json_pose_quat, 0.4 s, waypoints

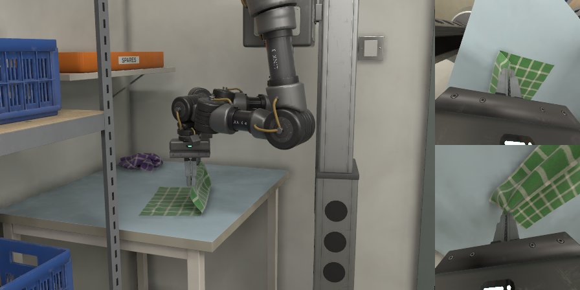R 337 -115 880, 6 3 -100, 35 93 5, 2. L 286 148 876, -1 -1 -100, 98 19 -1, 2. Base. Camera -79 1489 1236, 21 -96 -18, -98 -21 -1
{"right": {"position": [0.337, -0.115, 0.880], "rotation": [0.026, 0.181, 0.983, 0.021], "gripper": 0.002}, "left": {"position": [0.286, 0.148, 0.876], "rotation": [0.000, 0.635, 0.772, -0.006], "gripper": 0.002}, "base": [0.000, 0.000, 0.000]}

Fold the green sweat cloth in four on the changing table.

{"right": {"position": [0.378, -0.105, 0.857], "rotation": [0.022, 0.221, 0.975, 0.018]}, "left": {"position": [0.331, 0.158, 0.856], "rotation": [-0.049, 0.644, 0.763, -0.023], "gripper": 0.003}}
